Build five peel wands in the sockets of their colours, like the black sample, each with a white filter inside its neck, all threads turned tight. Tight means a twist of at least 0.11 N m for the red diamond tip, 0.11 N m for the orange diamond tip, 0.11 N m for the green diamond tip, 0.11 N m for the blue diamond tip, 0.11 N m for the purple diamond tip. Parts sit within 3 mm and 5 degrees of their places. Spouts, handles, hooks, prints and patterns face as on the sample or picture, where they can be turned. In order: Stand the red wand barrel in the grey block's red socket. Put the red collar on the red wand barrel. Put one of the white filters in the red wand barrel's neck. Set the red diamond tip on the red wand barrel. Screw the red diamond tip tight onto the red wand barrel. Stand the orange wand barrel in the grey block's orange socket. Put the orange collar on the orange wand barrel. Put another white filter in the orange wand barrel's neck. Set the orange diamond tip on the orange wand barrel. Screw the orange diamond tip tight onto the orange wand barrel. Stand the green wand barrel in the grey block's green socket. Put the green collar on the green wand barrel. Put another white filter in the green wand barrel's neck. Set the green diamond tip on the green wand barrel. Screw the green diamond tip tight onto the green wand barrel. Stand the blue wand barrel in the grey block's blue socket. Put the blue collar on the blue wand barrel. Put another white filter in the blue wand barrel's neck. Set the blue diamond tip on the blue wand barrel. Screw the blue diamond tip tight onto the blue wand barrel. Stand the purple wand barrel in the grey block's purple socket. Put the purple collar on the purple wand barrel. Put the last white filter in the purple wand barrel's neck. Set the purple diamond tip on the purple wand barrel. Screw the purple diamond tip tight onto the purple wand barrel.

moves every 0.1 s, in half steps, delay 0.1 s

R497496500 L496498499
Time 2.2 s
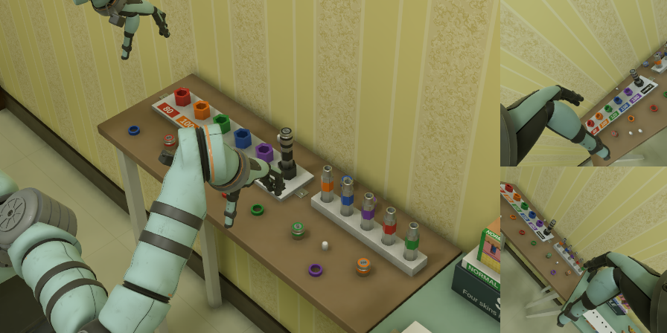C543 R490728477500600500570500572081t513490603i518589604m503590605e441726409 L441722581500600500430500428080t513510603i518411604m503410605e362692604

hold
L497496500i501500500
Lm501500500
Li502500500m502500500
hold
R496496499
hold
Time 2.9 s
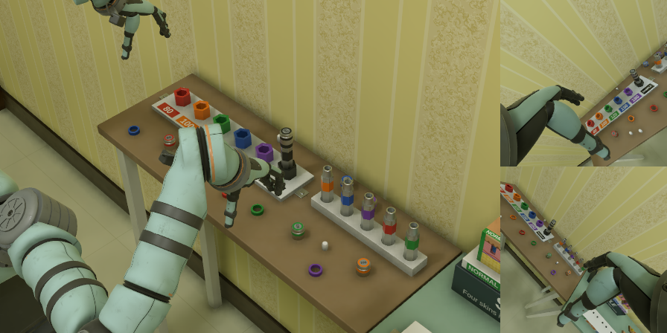C543 R490728477500600500570500572081t513490603i518589604m503590605e441726410 L441722581500600500430500428080t513510603i520411604m505410605e362691604

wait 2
B501497499
B504489496
B507479492
B511469488
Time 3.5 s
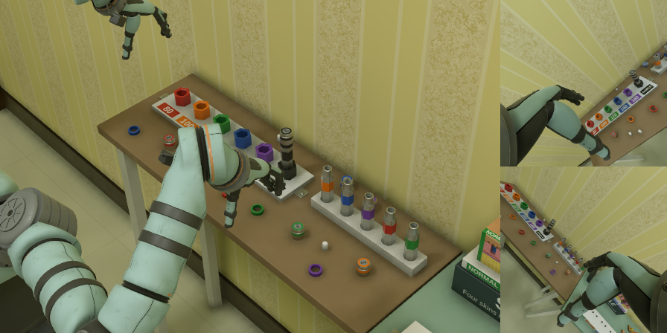C543 R490728476500600500570500572081t513490603i518589604m503590605e443726408 L442721581500600500430500429080t513510603i520411604m505410605e365692603

B514459484
B517451481
B518445479
B520441478
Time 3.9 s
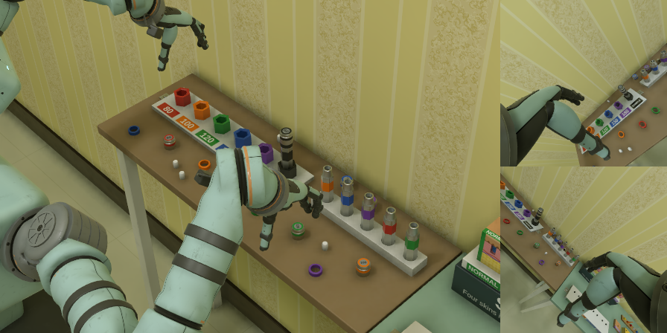C543 R506728461500600500573500568081t513490603i518589604m503590605e455726396 L463722568500600500427500432080t513510603i520411604m505410605e386692594

B520438477
B520438476
B520439477
B520442478
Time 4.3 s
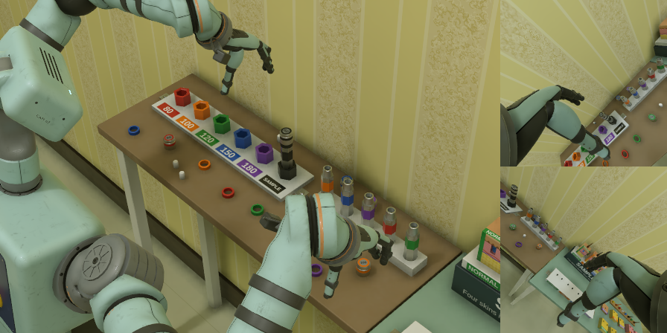C543 R529728437500600500578500563081t513490603i518589604m503590605e472726376 L493722547500600500422500437080t513510603i520411604m505410605e417691579

B518448480
B515455483
B512463486
B509472489
